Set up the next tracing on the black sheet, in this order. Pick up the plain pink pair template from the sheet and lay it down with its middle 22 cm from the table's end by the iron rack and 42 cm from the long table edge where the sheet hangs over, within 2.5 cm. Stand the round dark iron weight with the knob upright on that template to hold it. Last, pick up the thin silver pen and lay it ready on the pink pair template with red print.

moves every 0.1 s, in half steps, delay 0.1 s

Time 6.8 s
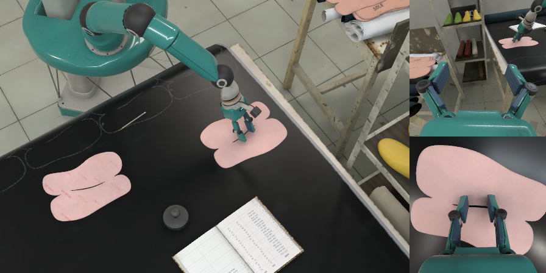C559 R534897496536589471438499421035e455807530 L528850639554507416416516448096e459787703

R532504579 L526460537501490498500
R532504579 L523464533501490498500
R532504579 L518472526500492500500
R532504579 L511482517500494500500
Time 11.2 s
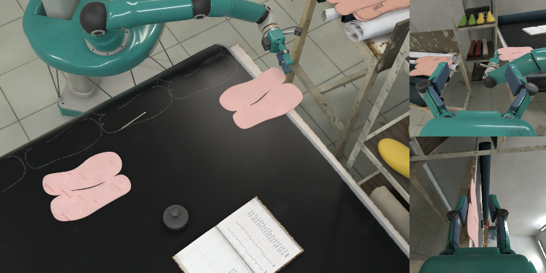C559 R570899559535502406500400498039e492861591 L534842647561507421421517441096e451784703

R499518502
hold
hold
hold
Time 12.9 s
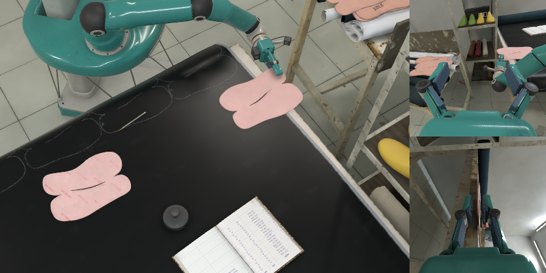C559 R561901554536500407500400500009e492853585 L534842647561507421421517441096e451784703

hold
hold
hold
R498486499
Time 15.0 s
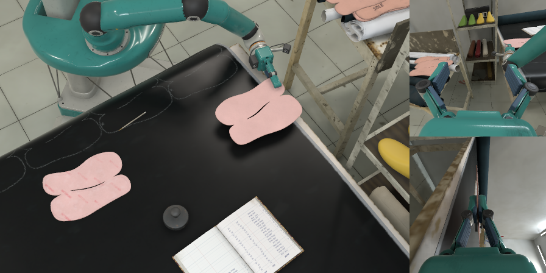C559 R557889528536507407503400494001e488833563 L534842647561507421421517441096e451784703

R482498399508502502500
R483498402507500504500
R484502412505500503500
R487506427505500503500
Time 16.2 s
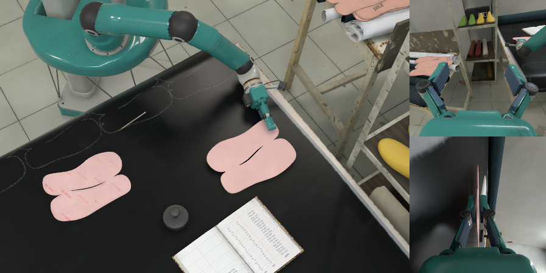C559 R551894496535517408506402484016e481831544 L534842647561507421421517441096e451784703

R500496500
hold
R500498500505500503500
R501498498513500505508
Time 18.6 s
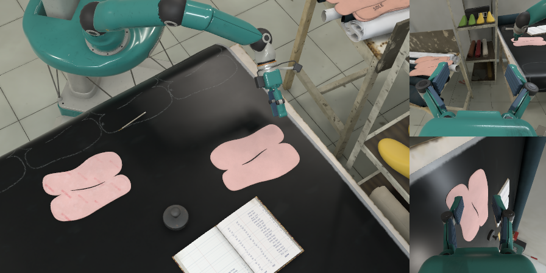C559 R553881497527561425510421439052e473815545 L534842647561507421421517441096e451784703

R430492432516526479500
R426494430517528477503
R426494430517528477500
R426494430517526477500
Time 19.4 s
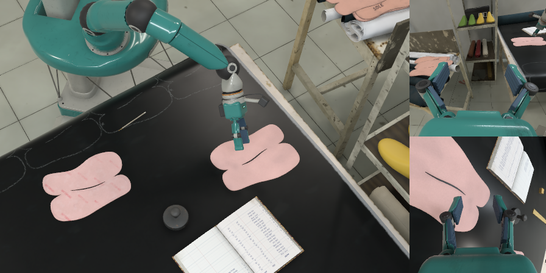C559 R524879469520571432461442428055e452804529 L534842647561507421421517441096e451784703

R426492430516528479500
R426494430516528479503
R426494430517526477500
R426494430517526477500
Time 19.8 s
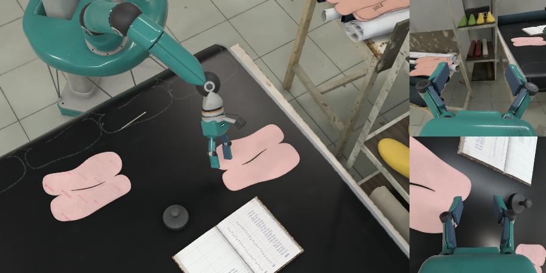C559 R508878453519575437439459432055e442803524 L534842647561507421421517441096e451784703

R426492430517528477500
R428492431517528477500
R428494431517528477500
R428494431516526479500
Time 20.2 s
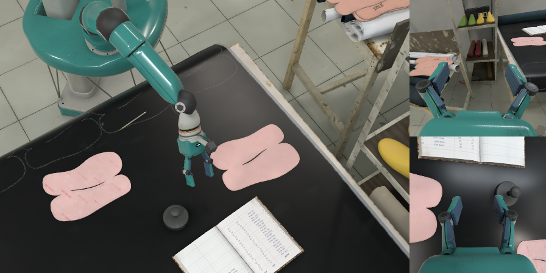C559 R492877438520580443420480443058e434804519 L534842647561507421421517441096e451784703

R430494432516526479500
R436494438516524479500
R451496455511520483500
R468496471506512489500
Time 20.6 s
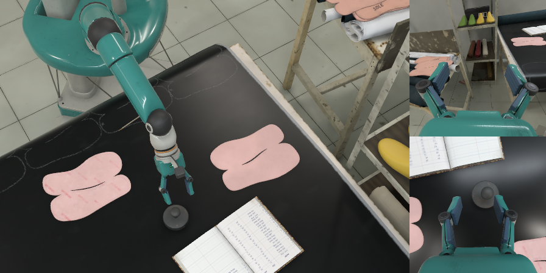C559 R478877425523583449409499458058e429807514 L534842647561507421421517441096e451784703

R485496485503506495500
hold
hold
hold
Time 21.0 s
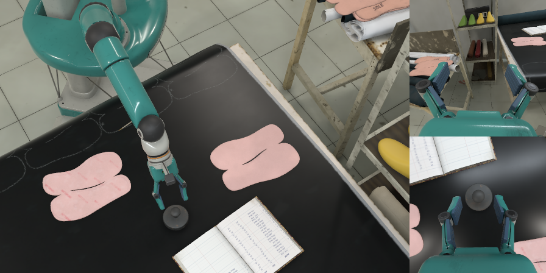C559 R477877424523583449409500459058e428808513 L534842647561507421421517441096e451784703

hold
hold
R501510498500500500497
R502524492500500500488
R504542484
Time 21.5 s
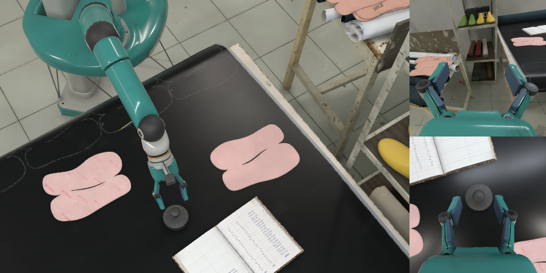C559 R477878423523583449409500459058e429810512 L534842648561507421421517441096e451784703

R507550479500500500487
R507546483
R504530489
R503512495
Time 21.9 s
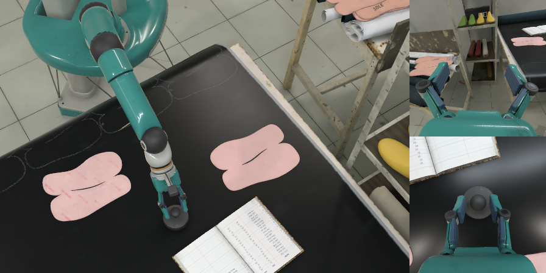C559 R479888420523583449409500459043e431817508 L534842647561507421421517441096e451784703

hold
R500498500
R499498502500500500460
R497498501500500500460
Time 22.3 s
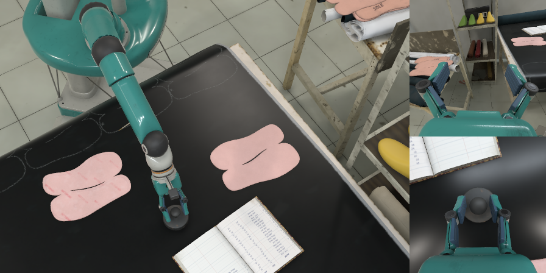C559 R479890419523583449409500459042e432817507 L534842647561507421421517441096e451784703

R500496500500500500460
R500498500500500500465
R500498500
hold
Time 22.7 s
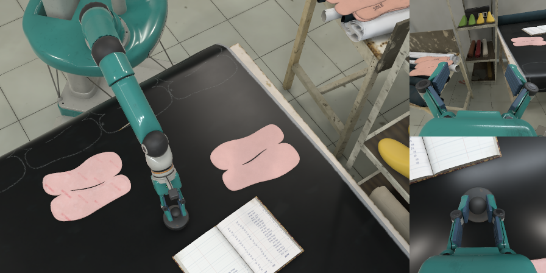C559 R479889419523583449409500459029e432817507 L534842647561507421421517441096e451784703

R500494500
R501478503
R504462505
R505444503
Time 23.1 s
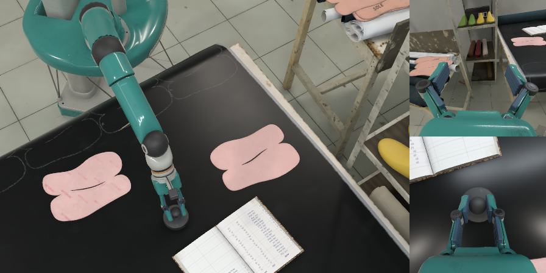C559 R480887419523583450409500459029e432816508 L534842647561507421421517441096e451784703

R503440506
R500460504
hold
hold
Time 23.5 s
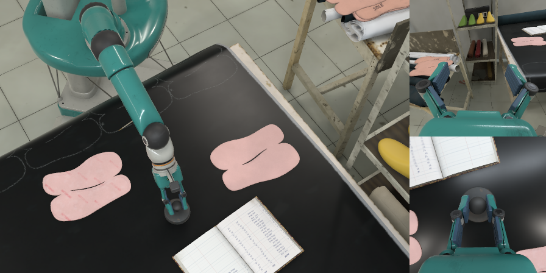C559 R480880420523583449409500459029e431814510 L534842647561507421421517441096e451784703

R510492510498498499500
R523492524498494499500
R544492545500488500500
R561494560500484500500
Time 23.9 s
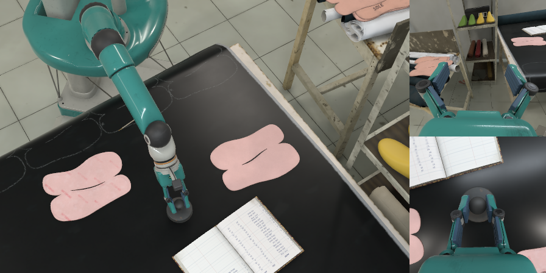C559 R484880423525583450410500456029e432812511 L534842647561507421421517441096e451784703

R574494570500482500500
R576494573500482500500
R575496575500480500500
R575496575500480500500
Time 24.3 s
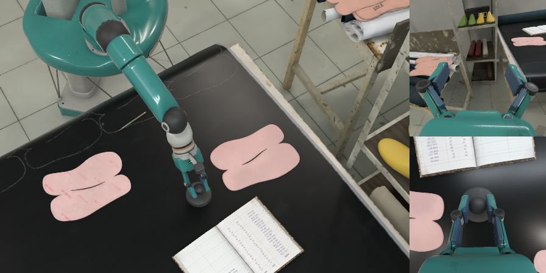C559 R500881438531583454417500445029e437808516 L534842647561507421421517441096e451784703

R578494574500480500500
R578494574501480498500
R576496573501480498500
R573496574500482500500
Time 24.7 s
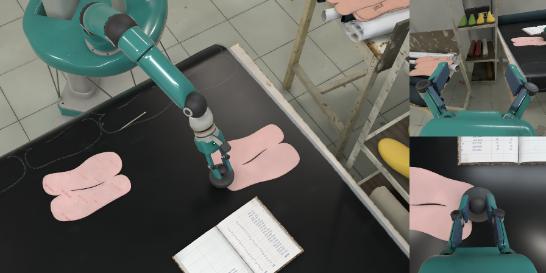C559 R519881456538583460427500432029e443807520 L534842647561507421421517441096e451784703

R573496574498482499500
R572498569498482499500
R560508558501486498500
R544516545501490498500
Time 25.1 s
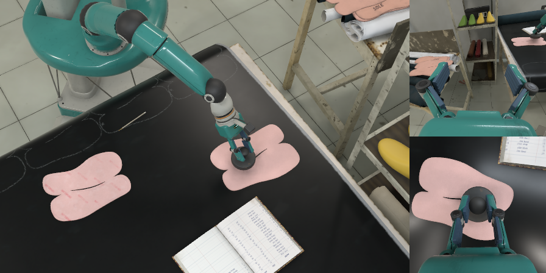C559 R534883470543583464436500423029e451809524 L534842647561507421421517441096e451784703

R526522528500494500500
R512522516
R503512506
R501506503500500500519
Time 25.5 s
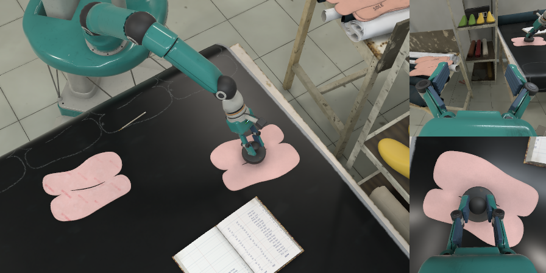C559 R538889474544583466438500422029e454811524 L534842647561507421421517441096e451784703

hold
R497498501500500500500
hold
hold
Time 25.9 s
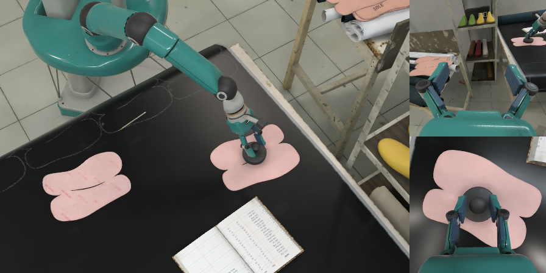C559 R539889474544583465438500422048e454812524 L534842647561507421421517441096e451784703

R497500501
hold
hold
hold
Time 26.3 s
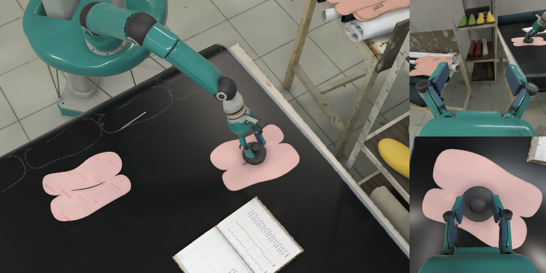C559 R538889474544583465438500422048e454812524 L534842647561507421421517441096e451784703

R496484503
R492470507500500500503
R481452510500504500500
R470446513501508498500
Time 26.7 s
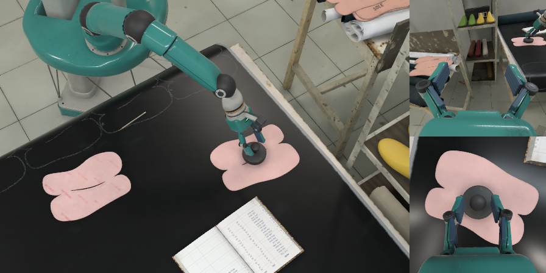C559 R536882476543583464436500423051e452808526 L534842647561507421421517441096e451784703

R455456516503518499500
R439476519504528500500
R430490519504534500500
R428498520504536500500
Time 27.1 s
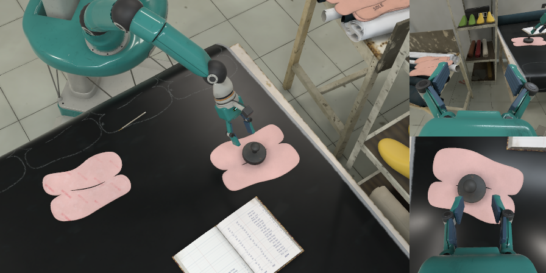C559 R524878479537584459424502435051e443799529 L534842647561507421421517441096e451784703

R425500521506538501500
R424502522506538501500
R423502520506538501500
R423502520506538501500
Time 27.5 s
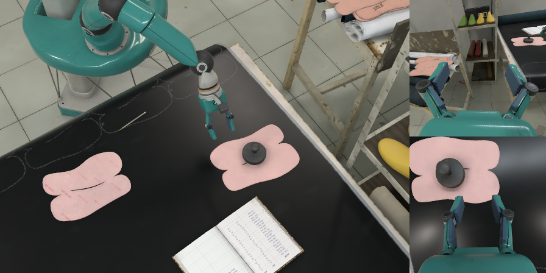C559 R506879484523586454408504462051e435793533 L534842647561507421421517441096e451784703

R423502520506540501500
R425500521506540501500
R425500521506538501500
R425502521506538501500
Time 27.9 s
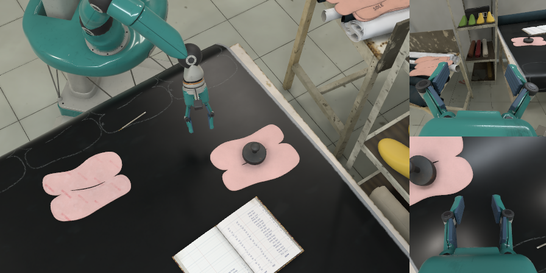C559 R492879488511587453401505486051e428789535 L534842647561507421421517441096e451784703

R423502520506538501500
R424502522504538502500
R424500522504538502500
R425500521506538501500
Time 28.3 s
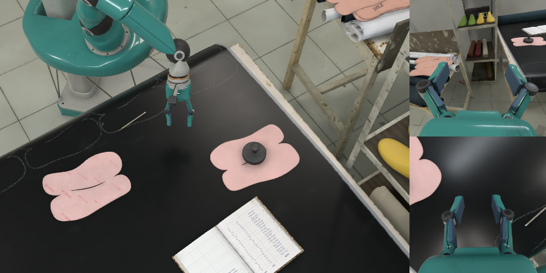C559 R474880493496589455402505518051e422786538 L534842647561507421421517441096e451784703

R425502521506540501500
R424502522506538501500
R424502522506538501500
R425500521506538501497
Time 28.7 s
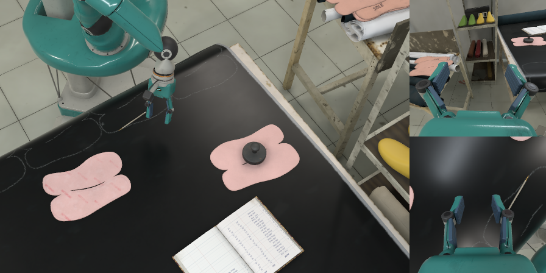C559 R459881497486591461409504542051e415784541 L534842647561507421421517441096e451784703

R428502520506538501500
R431506522504538500488
R439512519504536500500
R448516515504534500494
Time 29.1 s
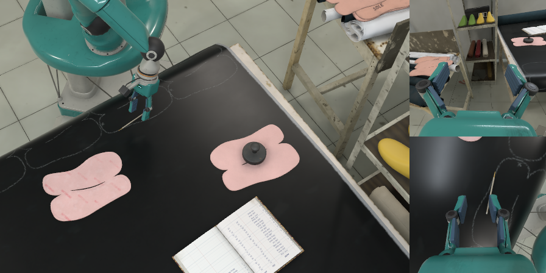C559 R443883502475592471427502568037e409782543 L534842647561507421421517441096e451784703

R465514510504526502500
R480510507504516502500
R491504504502508501500
R497500501
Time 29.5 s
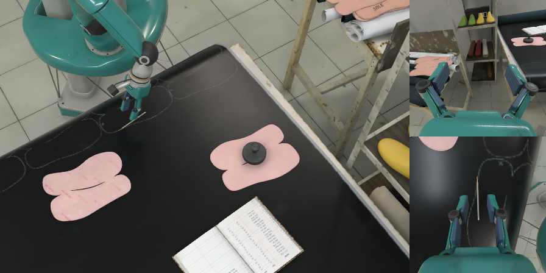C559 R439885503472593475435500576034e409783543 L534842647561507421421517441096e451784703

hold
hold
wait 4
R501508498500500500496
R501520498500500500488
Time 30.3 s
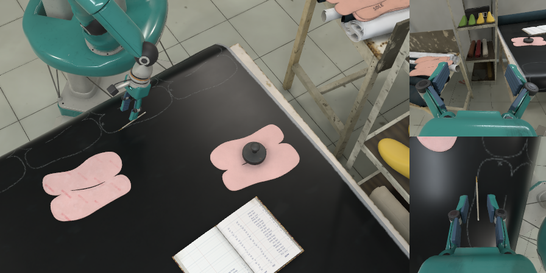C559 R439886503471593475435500576034e410783542 L534842648561507421421517441096e451784703

R499534497
R499542497500500500488
R499540497
R498530499
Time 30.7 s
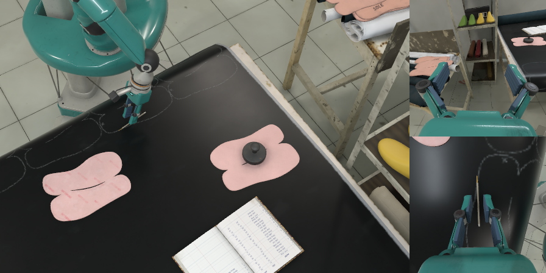C559 R439896502471592475435500576020e415785537 L534842647561507421421517441096e451784703

R498518499
R500508500
hold
hold
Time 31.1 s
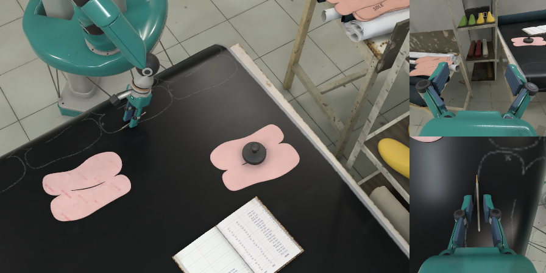C559 R439897502471592475435500576020e416786536 L534842648561507421421517441096e451784703

R500502500500500500480
hold
hold
hold
hold
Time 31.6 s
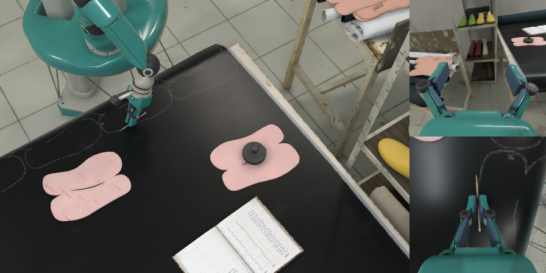C559 R440897502471592475435501576003e416786536 L534842647561507421421517441096e451784703

hold
R496490503
R499472502
R500456500
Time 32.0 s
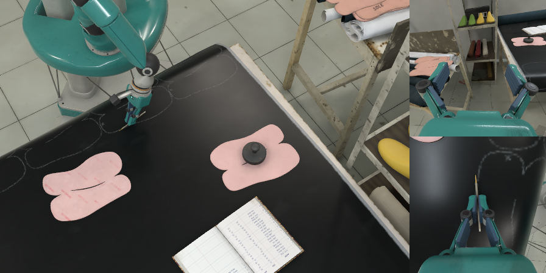C559 R439895503471592475435500576003e415786537 L534842647561507421421517441096e451784703

R500450500
R500462500
R500480500
hold
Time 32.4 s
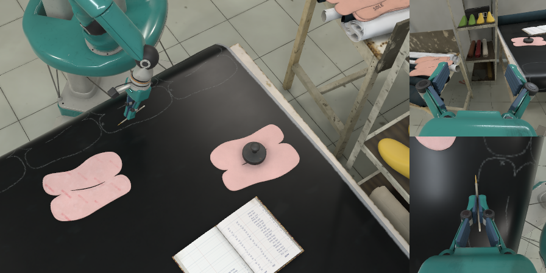C559 R439887503471592475435500576003e411783541 L534842647561507421421517441096e451784703

hold
hold
R492498486500498500500
R481498472
R467498448501494498500
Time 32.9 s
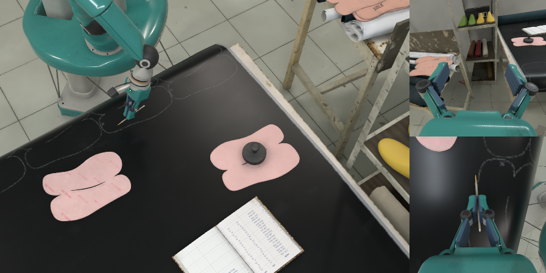C559 R438887501471592475434500575003e410783541 L534842648561507421421517441096e451784703

R457498429500492500500
R449500418498490499500
R445500413497488501500
R444498410499488502500
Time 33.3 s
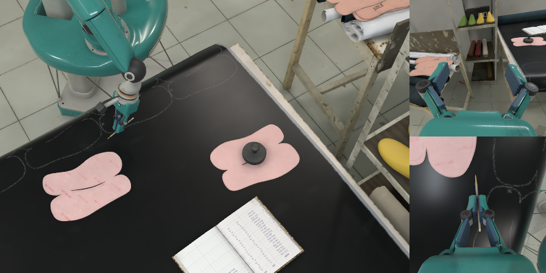C559 R429888485474593474430500571003e409785539 L534842647561507421421517441096e451784703

R444498410499490502500
R444498410498490499500
R444498410498490499500
R447502414497490501500
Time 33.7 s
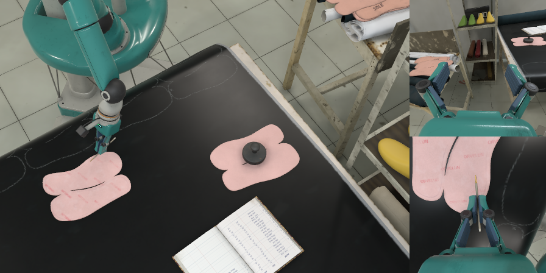C559 R415888464476593472424500565003e408788532 L534842648561507421421517441096e451784703

R453508420499490502500
R462516436500492500500
R472526455
R483528473497498501500
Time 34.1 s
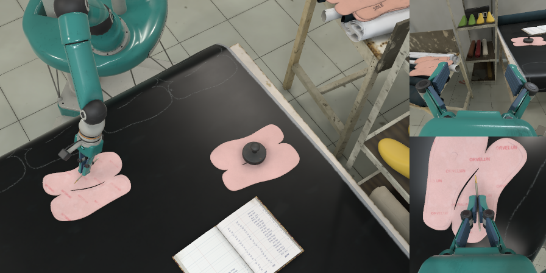C559 R407892450477593471421500561003e408795523 L534842647561507421421517441096e451784703

R492526485
R498516495
R498508499
hold
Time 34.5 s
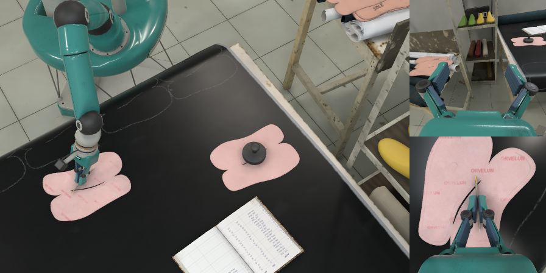C559 R406896448477592469420500560003e408797520 L534842647561507421421517441096e451784703

hold
hold
R500498500500500500510
hold
hold
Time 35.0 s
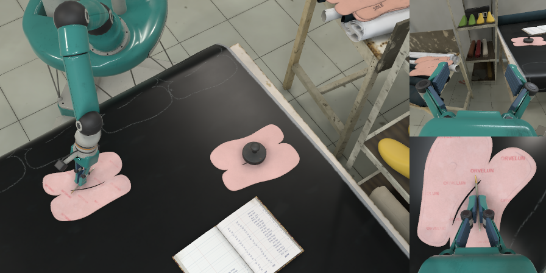C559 R406896448477592469420500560015e408797520 L534842647561507421421517441096e451784703

hold
R500490500
R502480501
R503458504500500500526
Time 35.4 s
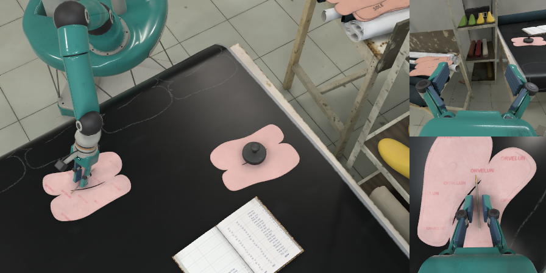C559 R406895448477592469420500560016e408796521 L534842647561507421421517441096e451784703

R506432510
R510410515500500500540
R513400518500500500540
R512414516501500498540
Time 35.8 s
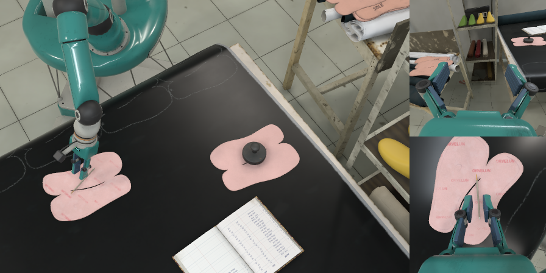C559 R408877451477592469420500560035e407789530 L534842647561507421421517441096e451784703

R509438512503500499540
R503464506502500501540
R502484501500500500534
R500496500
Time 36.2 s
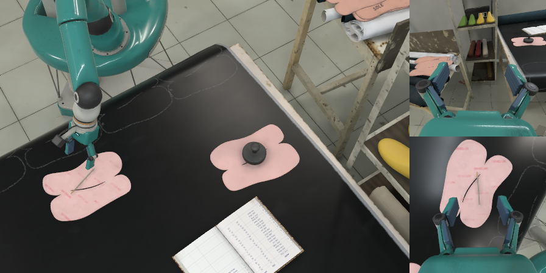C559 R409868452477593470420500560083e406787535 L534842647561507421421517441096e451784703

hold
hold
hold
hold
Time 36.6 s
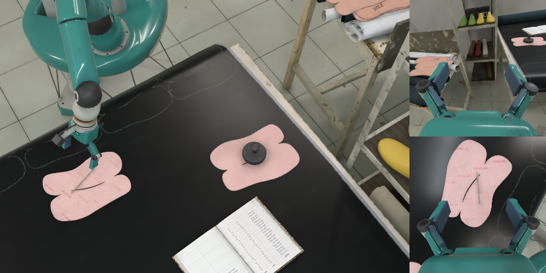C559 R409868452477593470420500560096e406787535 L534842647561507421421517441096e451784703

hold
hold
hold
hold
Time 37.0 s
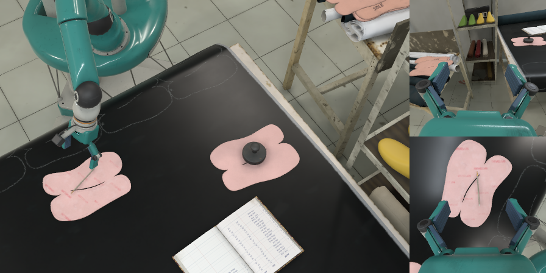C559 R409869452477593470420500560096e406787535 L534842647561507421421517441096e451784703

hold
